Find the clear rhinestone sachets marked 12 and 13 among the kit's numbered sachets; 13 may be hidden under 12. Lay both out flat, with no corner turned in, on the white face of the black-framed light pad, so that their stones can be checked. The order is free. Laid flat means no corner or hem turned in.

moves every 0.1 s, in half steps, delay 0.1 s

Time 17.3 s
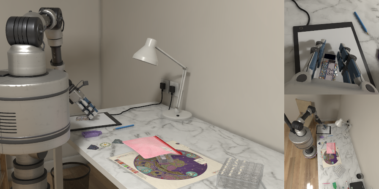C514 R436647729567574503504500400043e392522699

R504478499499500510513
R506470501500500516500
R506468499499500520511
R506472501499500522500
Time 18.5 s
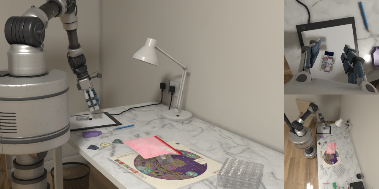C514 R439637729532595501503499400069e408503693

R504496499500498514500
R502498502499500508500
hold
R500500500
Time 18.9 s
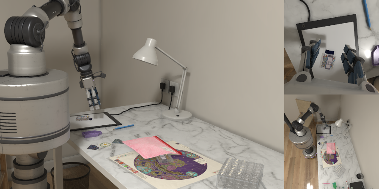C514 R440636729524597501504500400069e413501691

hold
hold
R495520497501500506478
R491540495500502512462
R491554493500502512500
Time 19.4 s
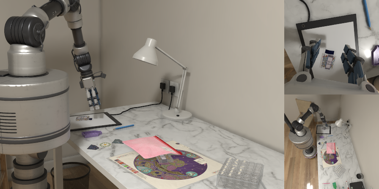C514 R439637729523597501504500400069e413502691

R493552497499502508463
R495544497
R498532498500500502500
R498518500
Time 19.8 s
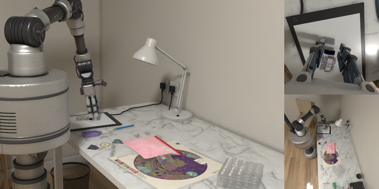C514 R438647728517599500502499400040e415510693

hold
R500500500
hold
hold
R500502500
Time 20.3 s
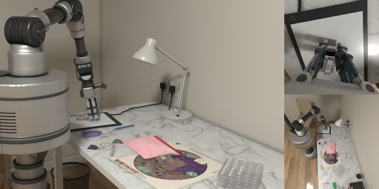C514 R438649728517599500502500400028e416512693

R500506500
R500510500
R500510500
R500510500
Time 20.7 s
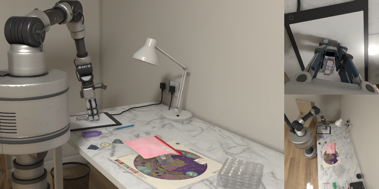C514 R438651728517599500502500400028e416513694

R500510500
R500500500
hold
hold
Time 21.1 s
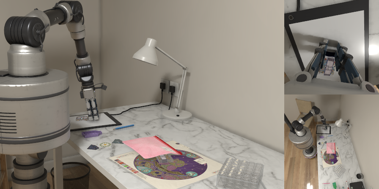C514 R438651728516599500502500400028e416514694

hold
hold
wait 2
R500502500500500500497
R500502500500500500490
